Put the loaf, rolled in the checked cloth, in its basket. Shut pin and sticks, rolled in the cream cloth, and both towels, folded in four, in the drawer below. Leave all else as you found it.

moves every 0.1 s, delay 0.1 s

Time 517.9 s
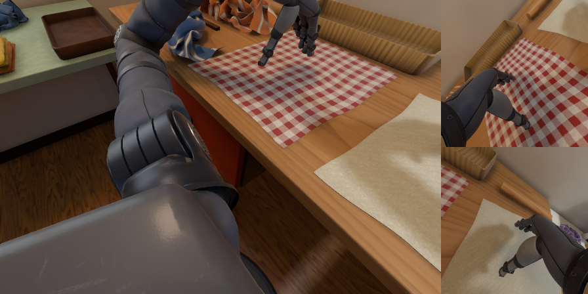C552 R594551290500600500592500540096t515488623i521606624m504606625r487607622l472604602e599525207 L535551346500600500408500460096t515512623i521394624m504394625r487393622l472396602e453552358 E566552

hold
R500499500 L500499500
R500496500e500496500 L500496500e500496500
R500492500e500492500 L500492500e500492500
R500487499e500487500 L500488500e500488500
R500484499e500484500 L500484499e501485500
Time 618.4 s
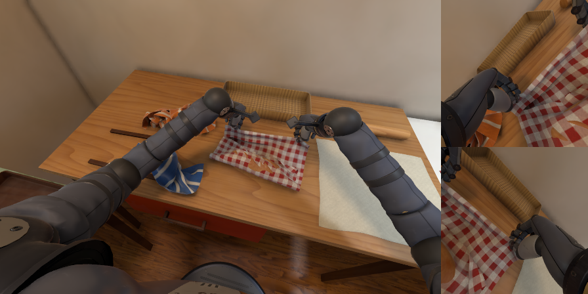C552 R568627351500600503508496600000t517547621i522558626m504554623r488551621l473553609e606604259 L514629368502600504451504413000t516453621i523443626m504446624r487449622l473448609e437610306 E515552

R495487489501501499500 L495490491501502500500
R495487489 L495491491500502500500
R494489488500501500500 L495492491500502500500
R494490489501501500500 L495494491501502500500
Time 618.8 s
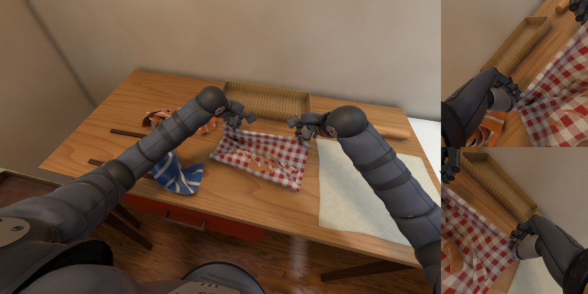C552 R566621346501600505509495599000t517547621i523558626m504554623r488551621l473553609e607604258 L512625364503600505449506414000t516453621i523443625m504446624r487449622l473448609e434610305 E515552

R494491488501501500500 L495495491501502499500
R494491488501501500500 L495496491500502499500
R494492488 L496496491500502500500
R494493487501501500500 L496497491501502500500
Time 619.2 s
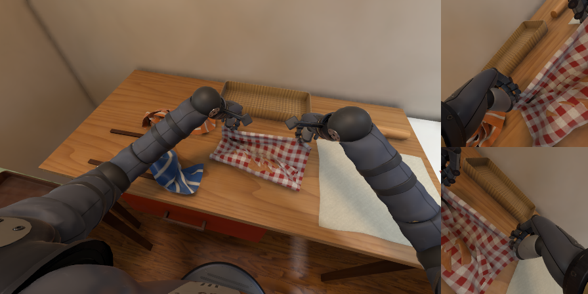C552 R563617341501600506510493599000t517547621i523558626m504554623r488551621l473553609e607604257 L510623361504600506447507416000t516453621i523443625m504446624r487449622l473448609e430610304 E515552

R494493486 L495497491501502499500
R493493486501501500500 L495497491501502499500
R493493486 L495497490501502499500
R493495486500501500500 L495498491501502500500
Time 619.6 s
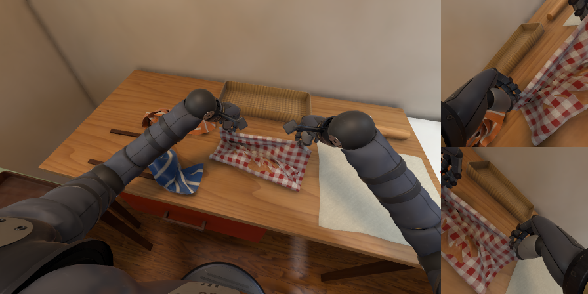C552 R560614336501600508512492599000t517547621i523558626m504554623r488551621l473553609e607604256 L508621357505600507444509417000t516453621i523443625m504446624r487449622l473448609e427611302 E515552

R494496487500501500500 L496499492500502500500
R495498490501501500500e502499499 L497500494
R496499493e502499499 L498500496500501500500
L499500498
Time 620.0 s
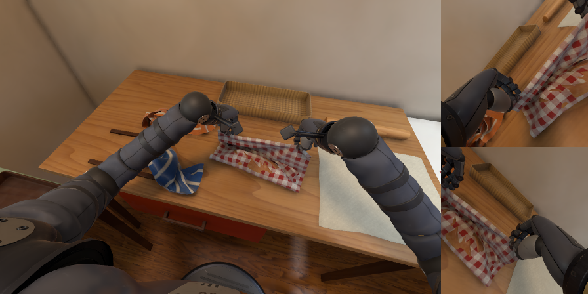C552 R558612331502600509513491599000t517547621i523558626m504554623r488551621l473553609e608605256 L507621353505600508442509419000t516453621i523443625m504446624r487449622l473448609e424611301 E515552

hold
hold
hold
R500499500
hold
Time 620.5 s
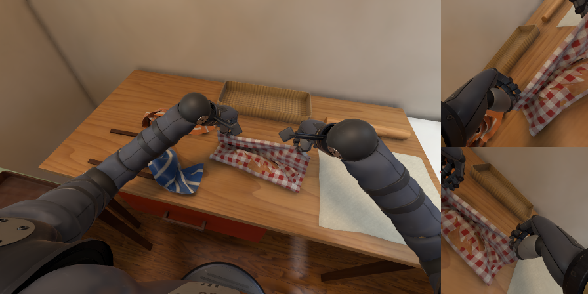C552 R557612330502600509513491599000t517547621i523558626m504554623r488551621l473553609e608605255 L506621353505600508442509419000t516453621i523443625m504446624r487449622l473448609e424611300 E515552

L500499499
hold
hold
R499500497 L499500498
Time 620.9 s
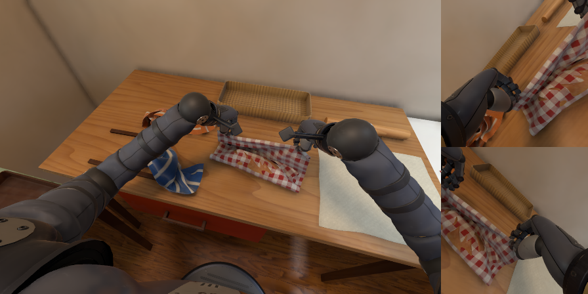C552 R557612330502600509513491599000t517547621i523558626m504554623r488551621l473553609e608605256 L506621353505600508442510419000t516453621i523443625m504446624r487449622l473448609e424611300 E515552

R497500493 L497499496
R494501489 L496499493
R493500487 L495499491500501500500
R492500485499499500500 L495499489
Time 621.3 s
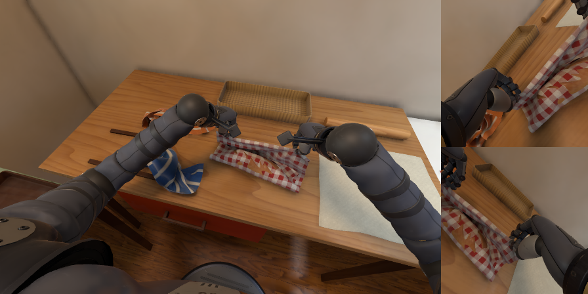C552 R555612327501600509513491599000t517547621i522558626m504554623r488551621l473553609e608605255 L505620351506600508442510419000t516453621i523443625m504446624r487449622l473448609e423611300 E515552

R492501484 L494499489499501500500
R492502484499499500500 L494499489
R492502484499499500500 L495499489499501501500
R492502484 L495500489
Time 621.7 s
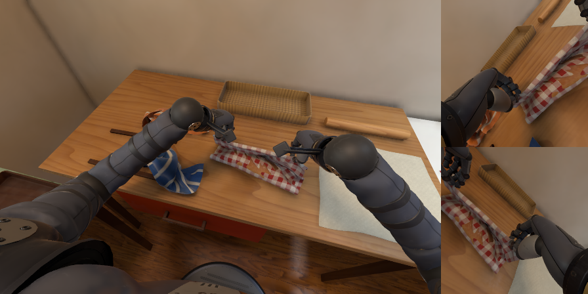C552 R552612320501600508512492599000t517547621i523558626m504554623r488551621l473553609e607607253 L503620346506600507441509420000t516453621i523443625m504446624r487449622l473448609e420612298 E515552

R492502485499499500500 L495500489
R492502486 L495500490499501500500
R493503486499499500500 L495500490
R493504486499499500500 L495501490499501501500
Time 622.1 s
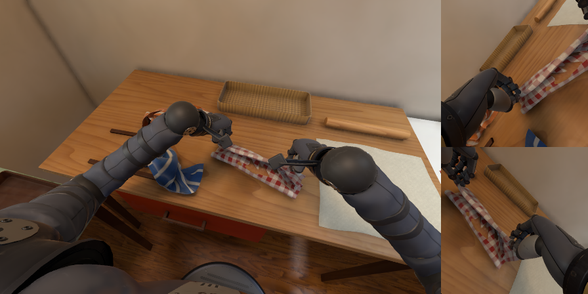C552 R549613314501600507511493599000t517547621i523558626m504554623r488551621l473553609e606609252 L501620342505600506439508421000t516453621i523443625m504446624r487449622l473448609e417612296 E515552

R493505487499498500500 L495501490
R493506487498498501500 L495502491499501501500
R494508487498498501500 L495504491
R494510487498498500500 L495506491
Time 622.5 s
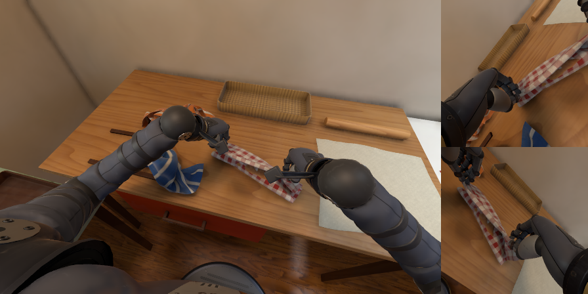C552 R546616308500600505508495600000t517547621i523558626m504554623r488551621l473553609e605610250 L499621338504600505438506421000t516453621i523443625m504446624r487449622l473448609e415612294 E515552

R494511488498498500500 L496507491499501500500
R494512488498498500500 L496507491499502501500
R494513489498498500500 L496508491
R495514490498499500500 L496509492
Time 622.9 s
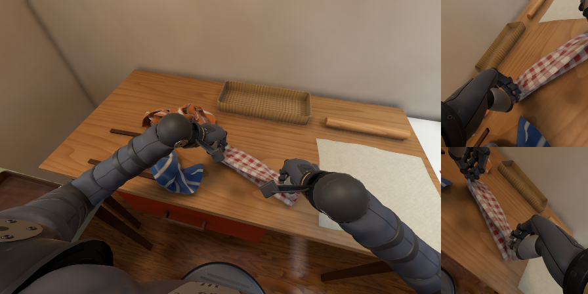C552 R543621303500600502505498600000t517547620i523558626m504554623r488551621l473553609e605613246 L497624334503600504437505422000t516453621i523443625m504446624r487449622l473448609e412613291 E515552

R495513491498499500500 L496508492499501500500
R496510492e502501493 L497507494
R497507495500499500500e503499495 L498505496
hold
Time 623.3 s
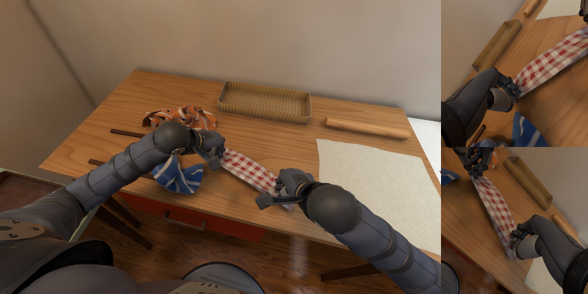C552 R542626299500600500504500600000t517547620i523558626m504554623r488551621l473553609e605614243 L495627331503600503436504423000t516453621i523443625m504446624r487449622l473448609e409614288 E515552

R500501499
hold
hold
R500502500 L500501500
R500505500 L500503500
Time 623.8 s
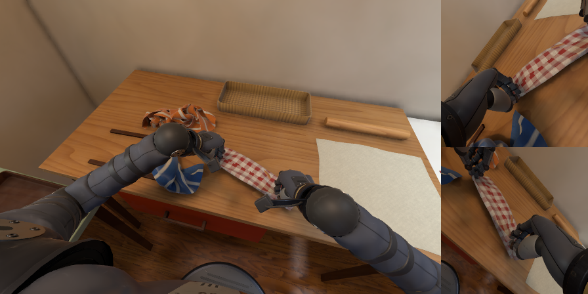C552 R541626299500600501503499600000t517547620i523558626m504554623r488551621l473553609e606614242 L495627331503600503436504423000t516453621i523443625m504446624r487449622l473448609e409614287 E515552

R500507501 L500505500
R500508501 L500506500
R500508501 L500506499
R500506500 L500504499
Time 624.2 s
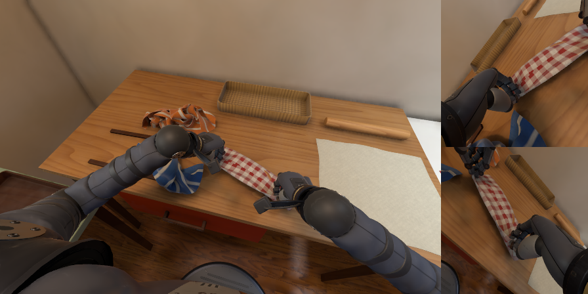C552 R541629299500600500503500600000t517547620i523558626m504554623r488551621l473553609e606614241 L495630331503600503436504423000t516453621i523443625m504446624r487449622l473448609e408614287 E515552

R500503500 L500502500
hold
hold
hold
Rt501514494i498485495m501497499r500501500l500501500 L499500498t502485493i497514494m500504498r500499500l500499500
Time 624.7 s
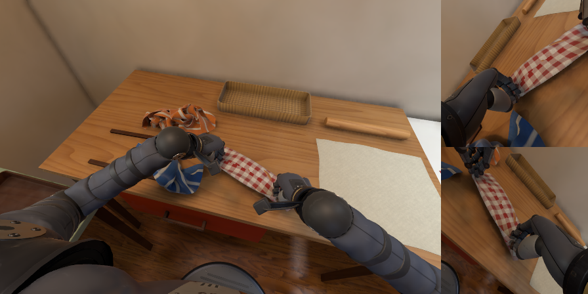C552 R541631299500600500503500600000t517547620i523558626m504554623r488551621l473553609e606615239 L495631331503600503436504423000t516453621i523443625m504446624r487449622l473448609e408614286 E515552

R500500499t499503499i498492497m500501500r500505500l500505500 L498500497t500496498i497507497m500500499r500496500l499495500
R500500498t498483503i498507499m500513501r500515500l498514501 L497500496t499516502i498492499m500488501r501489500l499487500
Rt498472503i499516499m500516501r500519500l499518501 L497499495t500528503i499483500m500484501r500478501l500477500
Rt499470503i499519500m500518501r500514500l500514500 Lt500530503i500481500m500481501r500482500
